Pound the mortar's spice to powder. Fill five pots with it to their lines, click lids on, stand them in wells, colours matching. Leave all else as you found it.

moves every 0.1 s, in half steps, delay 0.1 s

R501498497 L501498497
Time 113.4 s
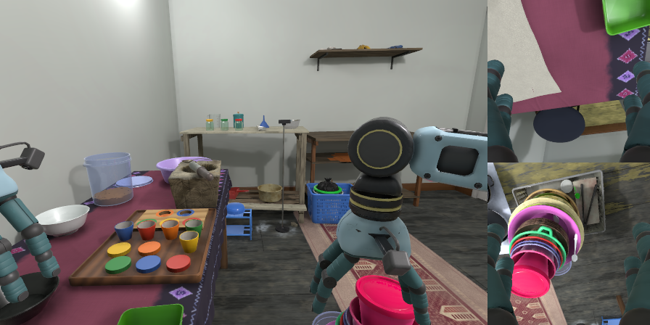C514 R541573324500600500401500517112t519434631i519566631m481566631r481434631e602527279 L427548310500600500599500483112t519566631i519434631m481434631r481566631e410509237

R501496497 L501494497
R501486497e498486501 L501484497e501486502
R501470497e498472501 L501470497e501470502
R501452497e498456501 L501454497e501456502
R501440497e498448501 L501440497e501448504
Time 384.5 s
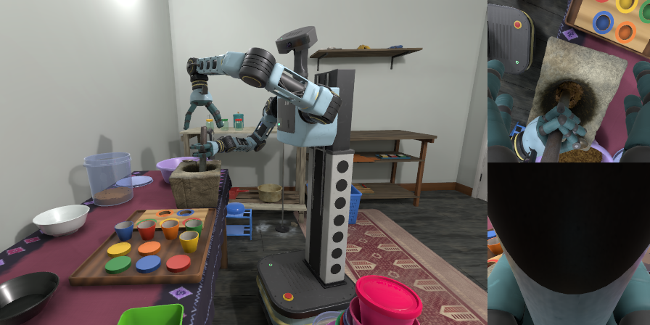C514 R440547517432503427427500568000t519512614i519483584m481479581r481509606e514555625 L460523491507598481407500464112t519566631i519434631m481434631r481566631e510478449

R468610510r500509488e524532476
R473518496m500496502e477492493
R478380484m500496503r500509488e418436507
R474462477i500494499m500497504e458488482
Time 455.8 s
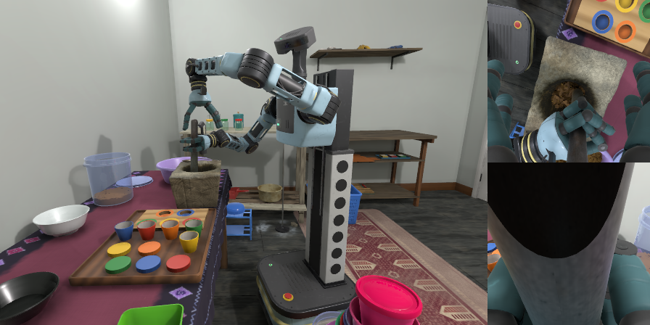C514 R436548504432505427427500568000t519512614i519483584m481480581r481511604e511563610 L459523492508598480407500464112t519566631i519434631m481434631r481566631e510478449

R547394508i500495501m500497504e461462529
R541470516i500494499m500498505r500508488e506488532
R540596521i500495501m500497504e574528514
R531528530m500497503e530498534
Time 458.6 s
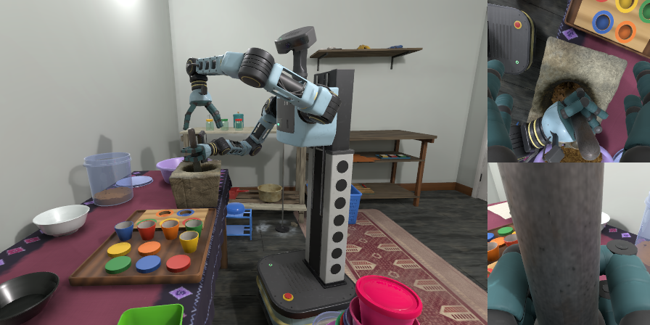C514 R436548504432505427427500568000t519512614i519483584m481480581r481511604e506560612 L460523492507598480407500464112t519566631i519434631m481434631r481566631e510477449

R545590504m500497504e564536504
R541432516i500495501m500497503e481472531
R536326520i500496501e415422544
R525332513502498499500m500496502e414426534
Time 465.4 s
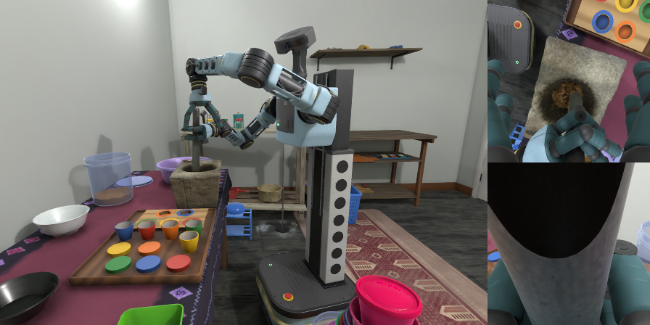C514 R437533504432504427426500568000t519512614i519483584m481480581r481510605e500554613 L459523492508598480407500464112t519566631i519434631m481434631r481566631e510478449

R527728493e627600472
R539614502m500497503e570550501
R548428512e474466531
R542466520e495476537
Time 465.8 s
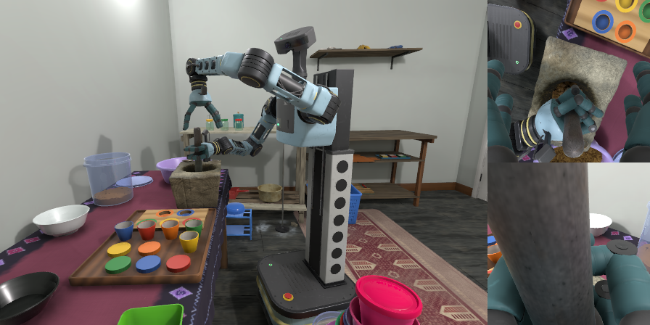C514 R440553504432504427427500568000t519512614i519483584m481480581r481510604e511562612 L460523492507598480407500464112t519566631i519434631m481434631r481566631e510478449

R540598525e572526515
R527548533e536500535
R520398538e452436553
R505454541e479458551
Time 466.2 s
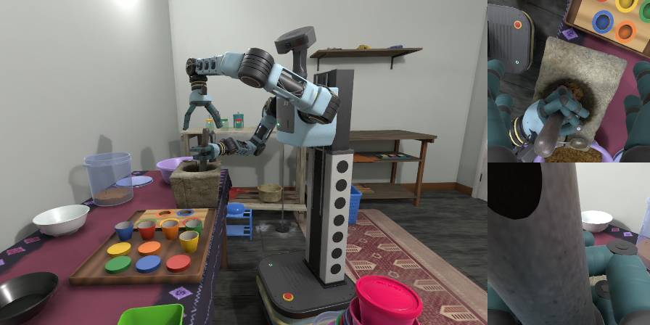C514 R445554508432504427427500568000t519512614i519483584m481480581r481510604e515561618 L460522492507598481407500464112t519566631i519434631m481434631r481566631e510478449

R502596539e561518514
R496572535e535502524
R490404528e441426544
R478422528m500496503r500509488e437432546
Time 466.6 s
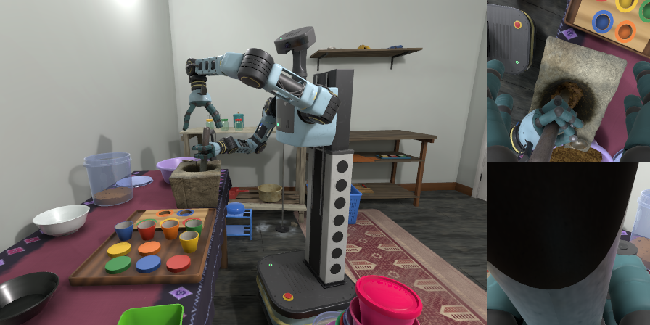C514 R444554514433503426426500567000t519512614i519483584m481479582r481509606e517559622 L460522492507598481407500464112t519566631i519434631m481434631r481566631e510478449

R469570527m500497503e516508499
R474610517e530526488
R476462504e455460510
R475390495m500497503
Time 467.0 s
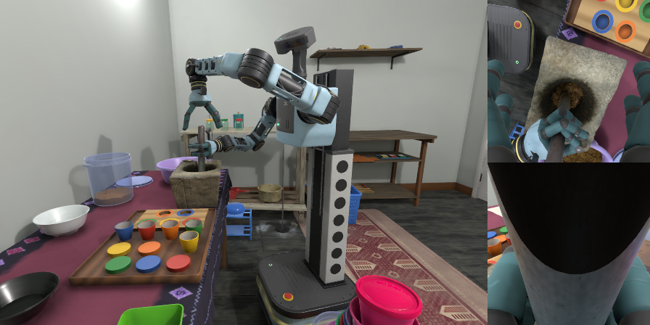C514 R439555517433503426426500567000t519512614i519483584m481479582r481509606e515558623 L460522492507598480407500464112t519566631i519434631m481434631r481566631e510477449

R463512489r500509488
R471606482r500509488
R483504474e475504474
R494394468505500496500e426450492
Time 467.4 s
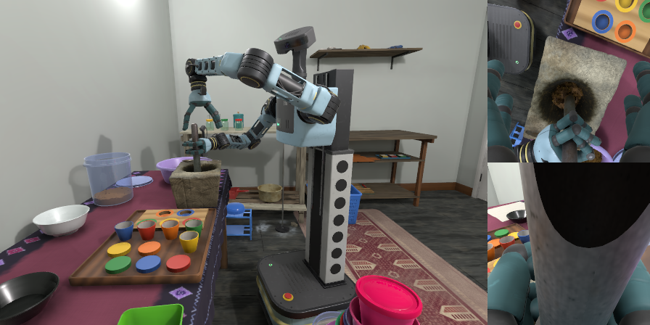C514 R433555516432504426426500568000t519512614i519483584m481479581r481510605e511558619 L460523492507598480407500464112t519566631i519434631m481434631r481566631e510477449

R492490463i500495501e472502471
R499600458i500494499e525550446
R512514460i500495500e486512471
R526398464e439458494
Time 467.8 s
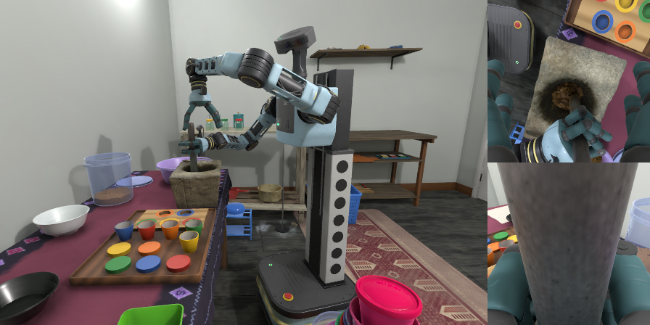C514 R431556510432505426426500568000t519512614i519483584m481479581r481510605e509560614 L460523492507598480407500464112t519566631i519434631m481434631r481566631e510478449

R529488466502500499500i500494499m500498505r500509488e491504484
R536598469e552552464
R540514481i500495501m500499506e510514491
R548396493e457460518
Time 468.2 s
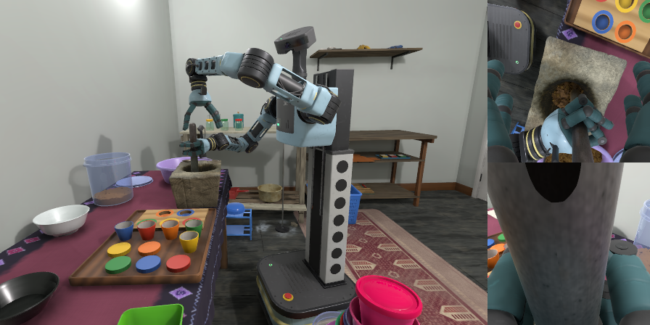C514 R435555504432505426426500568000t519512614i519483584m481480581r481510604e509562611 L460523492507598480407500464112t519566631i519434631m481434631r481566631e510478449

R544488500i500494499m500499506r500508488e511500513
R546596506m500498505e573540499
R539510517i500495501e521500525
R536392526m500497504e458444545
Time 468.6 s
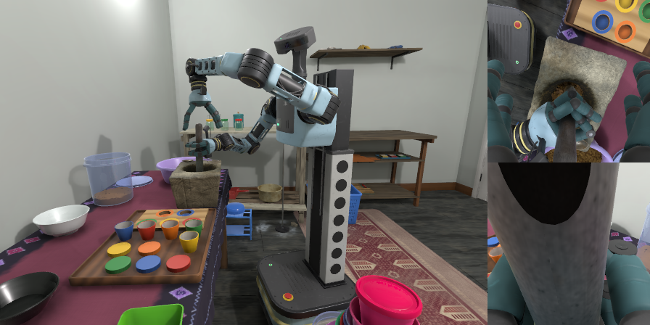C514 R441555504432505426426500568000t519512614i519483584m481480581r481510604e513563613 L460523492508598480407500464112t519566631i519434631m481434631r481566631e510478449

R525478532i500496501e507480540
R524604534m500497503e576526520
R514526537e523488539
R506390538m500496503e444424556
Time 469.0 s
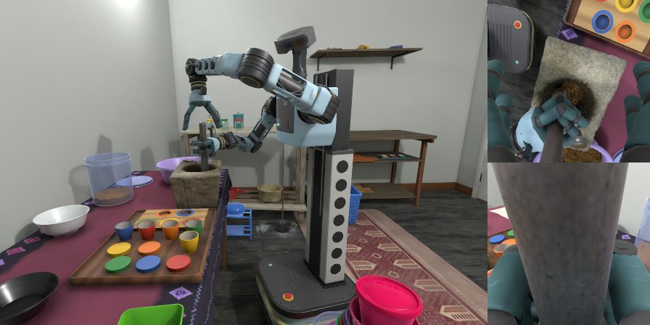C514 R445555509433504426426500568000t519512614i519483584m481480581r481510604e517562618 L460523492508598481407500464112t519566631i519434631m481434631r481566631e510478449

R489464539e479458545
R486602536m500496502e558524502
R484562528e529510512
R481398521e435430533
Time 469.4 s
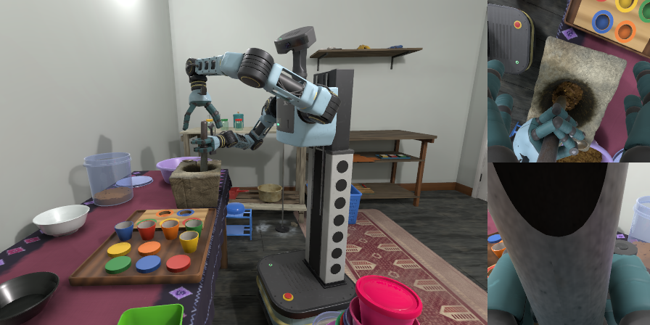C514 R443554515433504426426501567000t519512614i519483584m481479581r481510604e518560622 L459523492508598480407500464112t519566631i519434631m481434631r481566631e510478449

R471426516m500497503e436442529
R463578510i500495501e515522481
R469598502e518528477
R474448492i500496501e448462500
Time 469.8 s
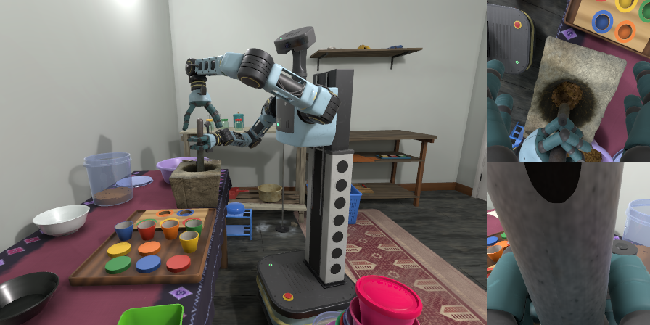C514 R437554517432505426426501568000t519512614i519483584m481479581r481510604e516559622 L459523492508598480407500464112t519566631i519434631m481434631r481566631e510478449

R478390484i500494499m500498505e417438510
R471526476m500499506r500509488e481514468
R482602470e518548450
R495476464m500500507e462490474
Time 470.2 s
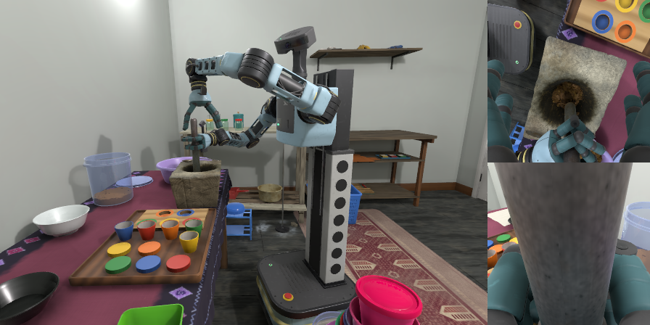C514 R432551515432505427426501568000t519512614i519483584m481479581r481509604e511559618 L459523492508598480407500464112t519566631i519434631m481434631r481566631e510478449

R506336467e404422503
R512324477e406412514
R515398489m500500507r500508488e441438513
R512462498i500495501e475470508
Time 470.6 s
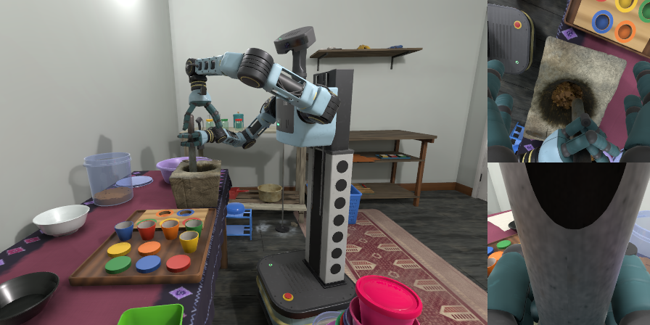C514 R431535510432504427427500568000t519512614i519483584m481480581r481510604e500550618 L459523492508598480407500464112t519566631i519434631m481434631r481566631e510477449

Rm500499506r500508488e487484504
R504490499i500496501m500498505e490488503
Re490488503
Rm500497504e490488503
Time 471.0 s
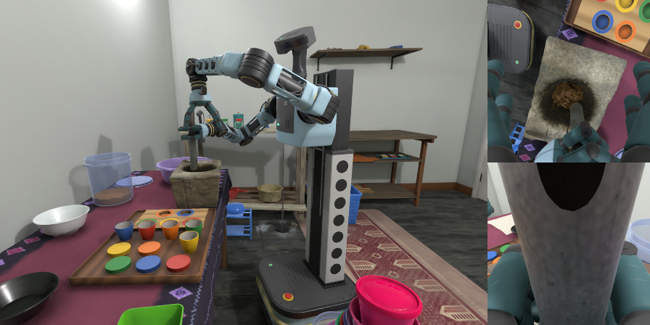C514 R432533510432504427426500568000t519512614i519483584m481480581r481511604e499549618 L459523492508598480407500464112t519566631i519434631m481434631r481566631e510477449

Re490490503
R504534494m500497503e507512496
R500660481m500496503e562578463
R507714470m500496502e590604441
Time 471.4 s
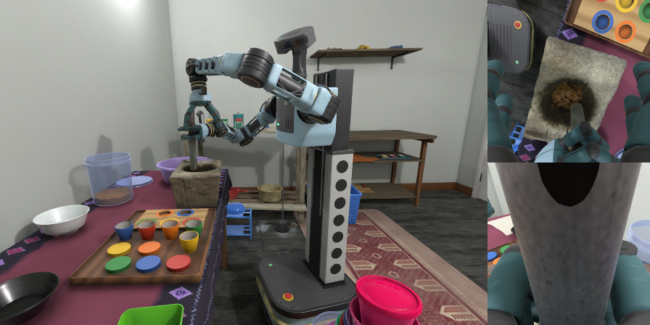C514 R432536509432504426426500568000t519512614i519483584m481480581r481511604e502554616 L460523492507598480407500464112t519566631i519434631m481434631r481566631e510477449

R521558468e518534471
R539414473i500495501e454466500
R541488476i500494499m500497503r500508488e498504494
R544598481e558546479
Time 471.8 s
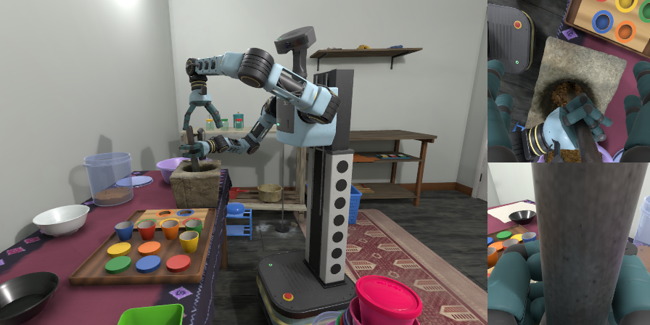C514 R434545505432504427426500568000t519512614i519483584m481480580r481510604e505559612 L459523492508598480407500464112t519566631i519434631m481434631r481566631e510477449

R544514494i500494500e514508504
R546396506i500495501e459456528
R540488514i500494499e511492528
R542598520i500494500e573532512
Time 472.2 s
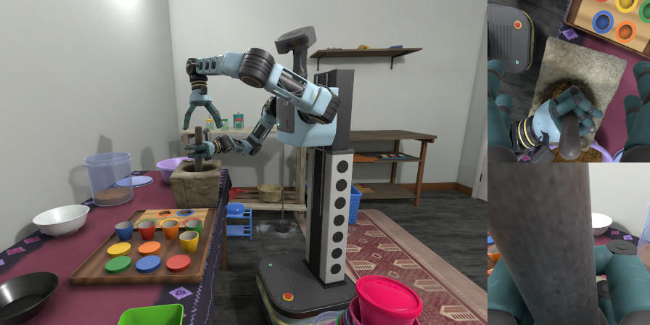C514 R440545504432504427427500568000t519512614i519483584m481480581r481510603e508560613 L459523492508598481407500464112t519566631i519434631m481434631r481566631e510477449

R533510529i500495501e520492536
R526390536i500496501m500496503e454438553
R512478538e500472544
R510606537e569522518
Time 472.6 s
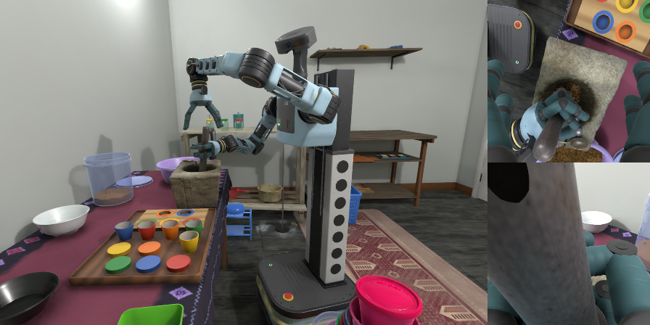C514 R445545509432504427427500568000t519512614i519483584m481480580r481510603e512559619 L460523492507598481407500464112t519566631i519434631m481434631r481566631e510477449

R501540535e521490533
R494384533e433418553
R479440532m500497503r500508488e453444544
R474592529e541522495
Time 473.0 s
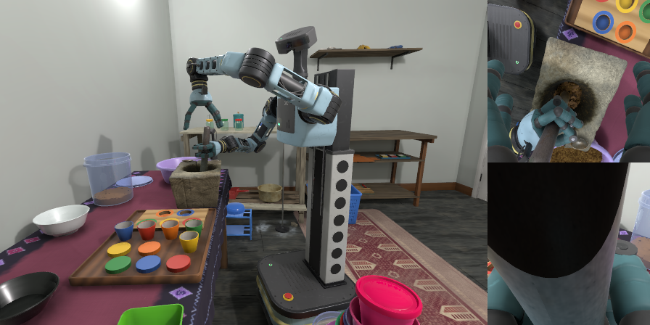C514 R444546514432503426426500568000t519512614i519483584m481479581r481510604e512555624 L460523492507598481407500464112t519566631i519434631m481434631r481566631e510478449

R477590520e536526495
R476424510m500498505e445448520
R472398505i500494500m500498505e420430526
R461542498i500494499m500499506e486506483
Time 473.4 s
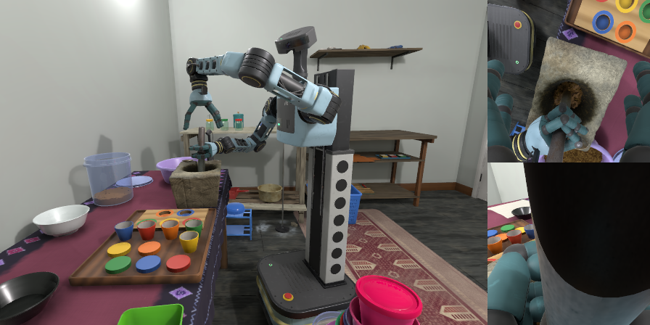C514 R438548517432503426426501568000t519512614i519483584m481479581r481509604e511555624 L460523492507598481407500464112t519566631i519434631m481434631r481566631e510478449

R472606490e515536468
R479476480i500494500m500500507e455478489
R490372474i500494499e415436502
R488454470m500501508e457482484
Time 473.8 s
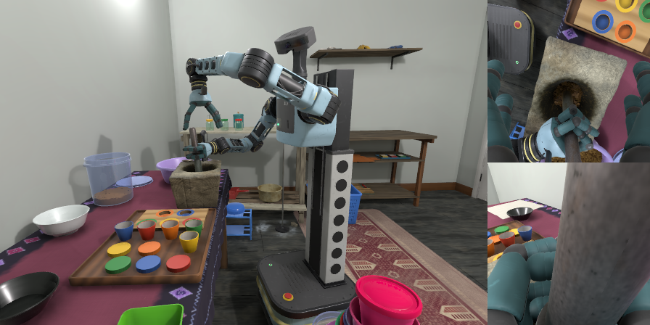C514 R433551515432504427427501568000t519512614i519483584m481479581r481510604e508555620 L460523492507598480407500464112t519566631i519434631m481434631r481566631e510478449

R492616469r500508488e535558445
R498616469i500495501m500500507r500508488e537558450
R508432466i500496501r500508488e453476486
R520396464i500494499m500499506e435456500
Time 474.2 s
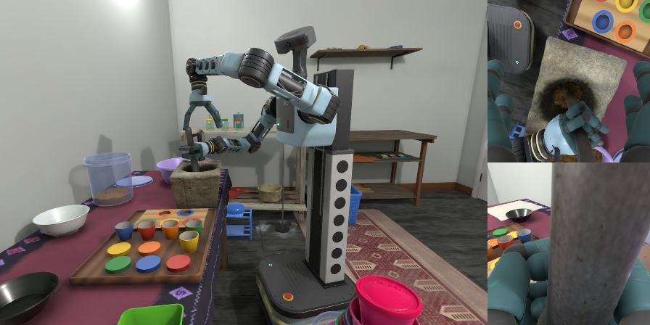C514 R431556510433505426426500568000t519512614i519483584m481480580r481511603e509560614 L460522492507598480407500464112t519566631i519434631m481434631r481566631e510477449

R521536462e513526469
R534596468m500498505r500508488e544548467
R539454479i500495500m500497504e482490495
R546406487i500494499e461466517
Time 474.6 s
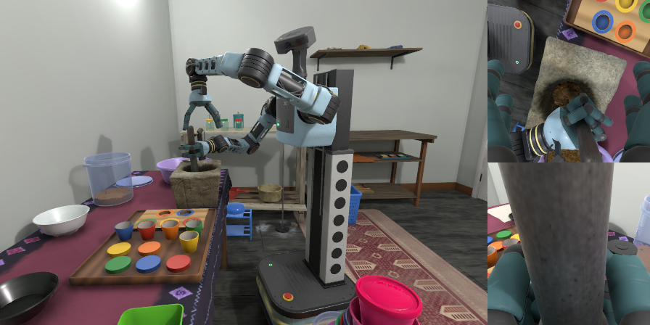C514 R434556504432506427427500568000t519512614i519483584m481480580r481511603e509562611 L460522492507598480407500464112t519566631i519434631m481434631r481566631e510478449

R541538491m500497503e541524495
R546594500e567540499
R542454514i500495501m500496503e492482526
R541410524i500496501m500496502e467456546
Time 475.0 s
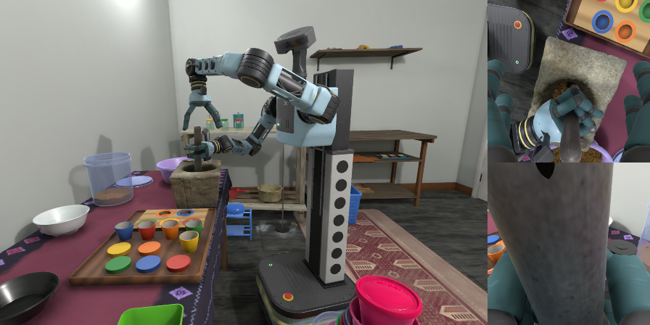C514 R441555503432505426426500568000t519512614i519483584m481480580r481511603e513564612 L460522492507598480407500464112t519566631i519434631m481434631r481566631e510477449

R530536528e544508526
R529594533e567518527
R516452537m500495501e482458548
R511402541e452434560
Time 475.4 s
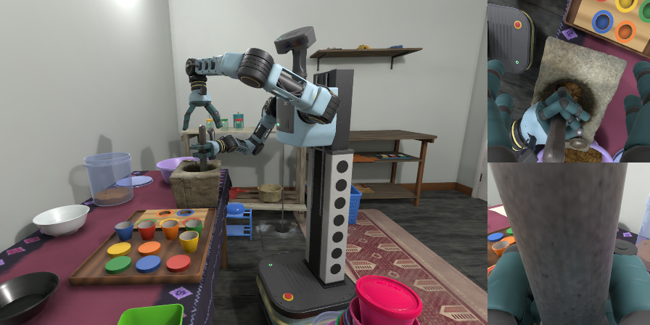C514 R445555508432505426426500568000t519512614i519483584m481480581r481510604e516562617 L460522492507598480407500464112t519566631i519434631m481434631r481566631e510477449

R495530542502500499500e522492531
R495612537m500496502e561522512
R488498529e489470531
R483378524m500496503r500508488e417410548
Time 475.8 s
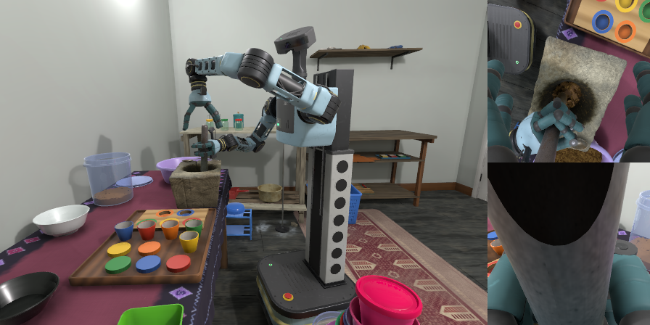C514 R444555514433503426426500567000t519512614i519483584m481479581r481509605e518561621 L460522492507598480407500464112t519566631i519434631m481434631r481566631e510478449

R468478523m500497503r500509488e464464524
R466606519r500508488e531528484
R472548505m500498505e496504493
R475376495e416428514
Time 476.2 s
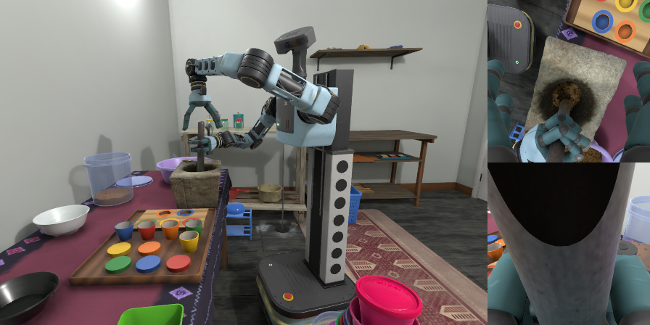C514 R438555517432504427426501568000t519512614i519483584m481479581r481509604e516559622 L460523492508598480407500464112t519566631i519434631m481434631r481566631e510478449

R483318493506500498500i500494499m500499506e395402525
R494354496m500500507e422420519
R510434497i500495500e461456510
Ri500495501e483480506
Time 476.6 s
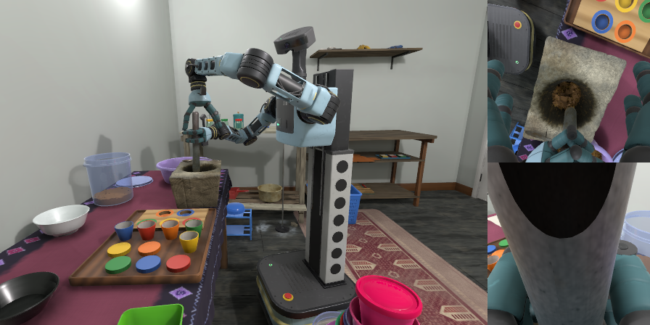C514 R435534517432505427427500568000t519512614i519483584m481479581r481510604e504548625 L459523492508598480407500464112t519566631i519434631m481434631r481566631e510477449

Ri500496501m500500507r500508488e489488504
Re490488503
Re490488503
Rr500508488e490488503
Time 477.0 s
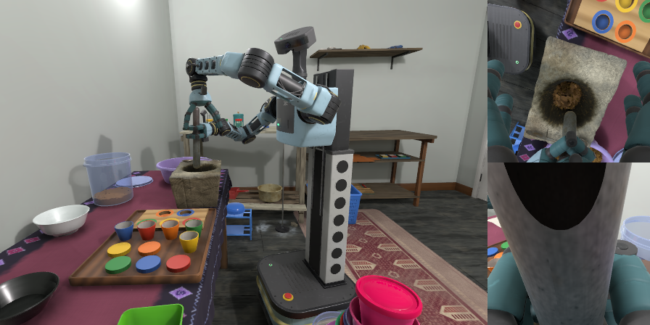C514 R435533516432504427426500568000t519512614i519483584m481480581r481510604e503548625 L459523492508598480407500464112t519566631i519434631m481434631r481566631e510477449

R499544496m500499506e511516494
R484672488503500497500e562584457
R481708479m500498505r500508488e569600440
R486546469e488518470
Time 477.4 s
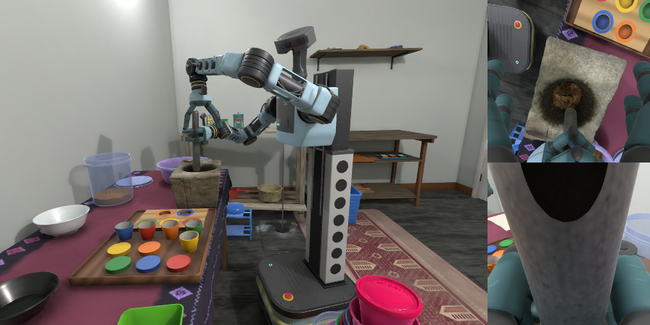C514 R433547515432504426426500568000t519512614i519483584m481480581r481511604e511558619 L460522492507598480407500464112t519566631i519434631m481434631r481566631e510478449

R498408463e425448495
R500492460i500494499m500498504e469496476
R508604460m500497504e528548449
R517514463i500495501e491512473
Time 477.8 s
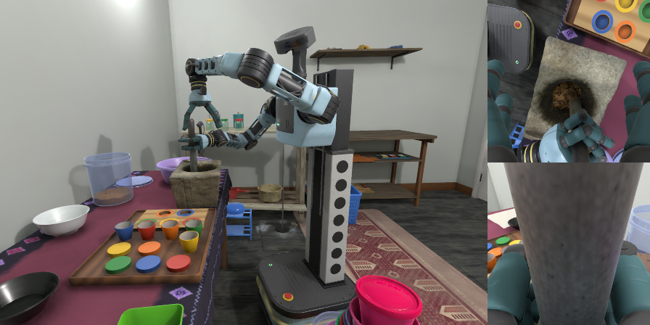C514 R431549510432504426426500568000t519512614i519483584m481480580r481511603e508559614 L460523492507598480407500464112t519566631i519434631m481434631r481566631e510478449

R529398467i500494499e442458498
R533486471m500497504r500508488e494502487
R540600474e554548472
R542514487i500494500m500497503e512512498
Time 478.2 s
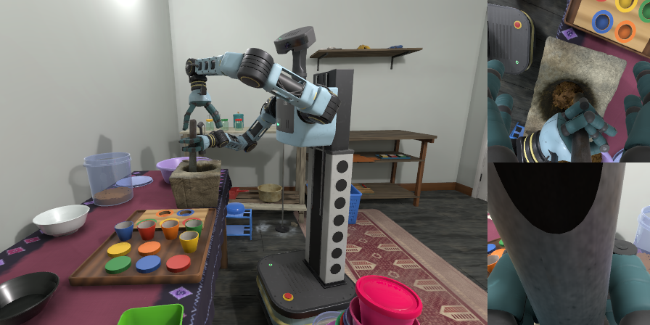C514 R434549504432505427427500568000t519512614i519483584m481480580r481511603e508561611 L459523492508598480407500464112t519566631i519434631m481434631r481566631e510478449

R547396497i500494499e457460522
R542488507e511496520
R546598512m500496503e573536506
R539510523i500495501e522496529
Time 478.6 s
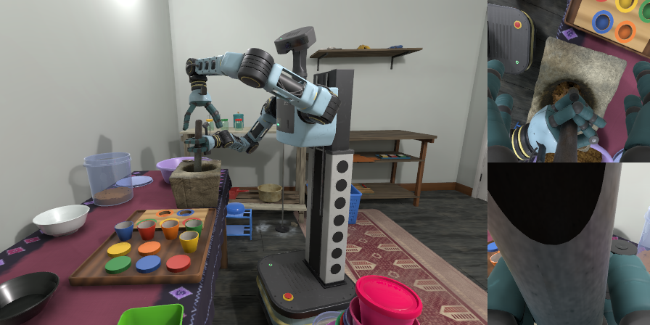C514 R441550504432505427427500568000t519512614i519483584m481480580r481511603e512563613 L459523492508598481407500464112t519566631i519434631m481434631r481566631e510478449

R533392531i500496501m500496502e457442550
R520478536e503476543
R518606536e571524519
R508532537e522488537
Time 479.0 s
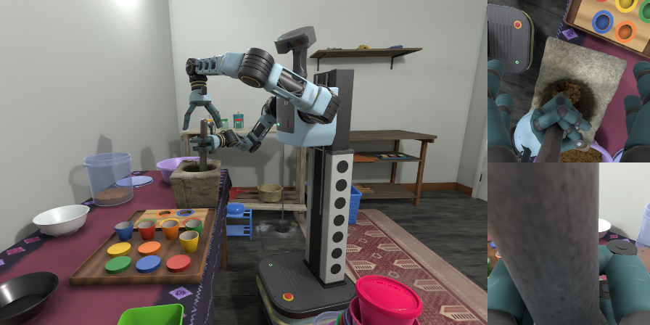C514 R445549509432505427427501568000t519512614i519483584m481480580r481510603e515561618 L459523492508598481407500464112t519566631i519434631m481434631r481566631e510478449

R501386535e437420554
R486452536m500496503e466450545
R483598533m500497503e552524498
R481578525e535518504
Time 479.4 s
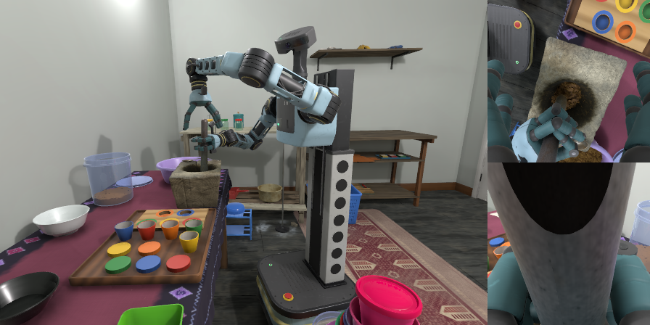C514 R443547514432505427426501568000t519512614i519483584m481479581r481510604e515558623 L459523492508598481407500464112t519566631i519434631m481434631r481566631e510478449

R478408516m500497504e440438528
R470414512i500495501m500497504r500509488e426434530
R460562507i500494499m500498504e499514484
R470604497m500498505r500508488e519534473
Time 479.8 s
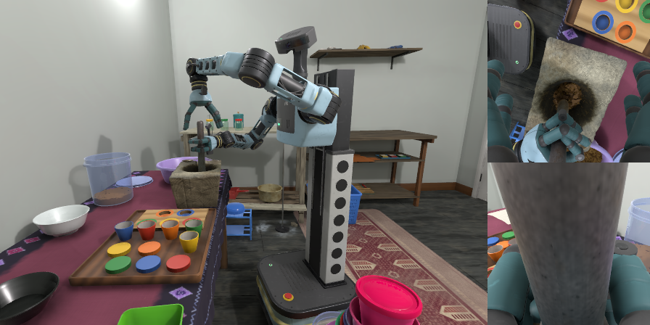C514 R438545517432504426426501568000t519512614i519483584m481479581r481510604e512555624 L459523492508598480407500464112t519566631i519434631m481434631r481566631e510478449

R477466486i500495501e453470496
R483382480i500494499m500499506e416436508
R477506474e478508471
R485604467e523552446
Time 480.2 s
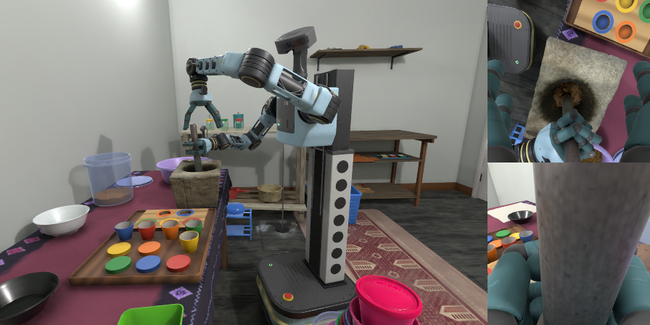C514 R433545515432504427427501568000t519512614i519483584m481479581r481510604e507555620 L459523492508598480407500464112t519566631i519434631m481434631r481566631e510478449

R498496461i500494500m500499506e474504471
R511398461i500495501e432456490
R514502460i500494499e489510472
R521598462r500508488e538550456
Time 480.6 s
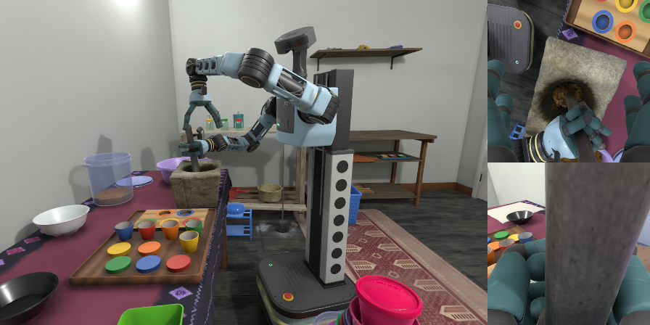C514 R431545509432504427427500568000t519512614i519483584m481480581r481510604e505557615 L459523492508598480407500464112t519566631i519434631m481434631r481566631e510478449

R530496469i500494500m500499506e492506482
R541396476i500494499e451462505
R541502483m500499506r500508488e513510496
R547598489e565546485
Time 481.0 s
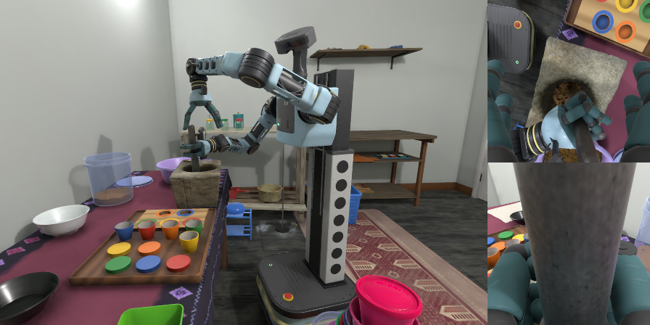C514 R435545504432504427427500568000t519512614i519483584m481480580r481510603e506559612 L459523492508598480407500464112t519566631i519434631m481434631r481566631e510477449

R545494502i500495501m500498505e511502513
R546396512e461456536
R536500520i500494499m500497504e522496529
R538598526i500495501e571526519
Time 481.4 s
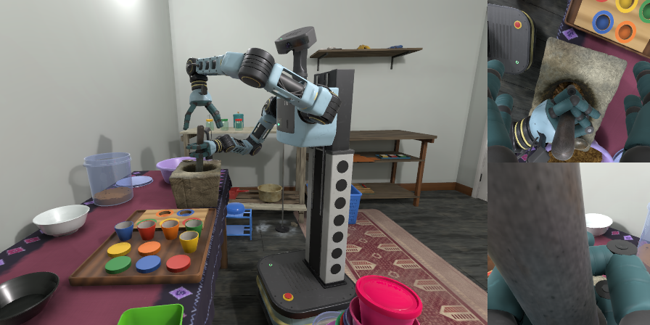C514 R442545504432504427427500568000t519512614i519483584m481480580r481511603e509561614 L460523492508598481407500464112t519566631i519434631m481434631r481566631e510477449

R526492534i500496501e509482541
R520396538m500497503e451434556
R505496541e505476541
R504610539e566520516
